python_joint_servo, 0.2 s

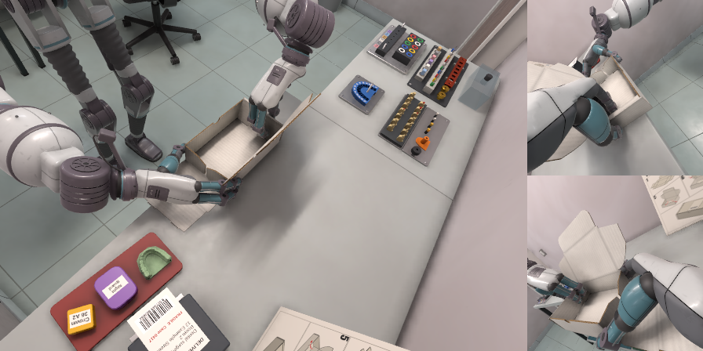R joints 25 21 2 95 82 -57 10, 689 -181 888, 1 92 -39, 100 1 5, 119, tips 22 -19 148, 30 136 149, 6 132 153. L joints 60 25 -43 92 66 -79 -52, 711 19 892, 16 5 -99, 2 100 5, 21, tips 22 -40 152, 30 -82 154, 6 -82 154. Torso joints 517. Base. Camera 926 -480 1498, -18 50 -85, 80 58 18
right.servo_j([0.429, 0.359, 0.032, 1.658, 1.429, -1.002, 0.178])
right.gripper.move(0.119)
right.move_thumb(0.022, -0.019, 0.148)
right.move_index(0.030, 0.136, 0.149)
right.move_middle(0.006, 0.132, 0.153)
left.servo_j([1.040, 0.430, -0.754, 1.599, 1.153, -1.371, -0.905])
left.gripper.move(0.021)
left.move_thumb(0.022, -0.040, 0.152)
left.move_index(0.030, -0.082, 0.154)
left.move_middle(0.006, -0.082, 0.154)
torso.move(0.517)
base.move(0.000, 0.000, 0.000)

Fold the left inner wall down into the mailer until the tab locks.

right.servo_j([0.431, 0.361, 0.033, 1.655, 1.435, -1.006, 0.171])
right.gripper.move(0.117)
right.move_thumb(0.021, -0.016, 0.149)
right.move_index(0.030, 0.131, 0.151)
right.move_middle(0.006, 0.130, 0.153)
left.servo_j([1.037, 0.430, -0.755, 1.595, 1.151, -1.366, -0.910])
left.gripper.move(0.014)
left.move_thumb(0.022, -0.044, 0.151)
left.move_index(0.030, -0.077, 0.154)
left.move_middle(0.006, -0.079, 0.154)
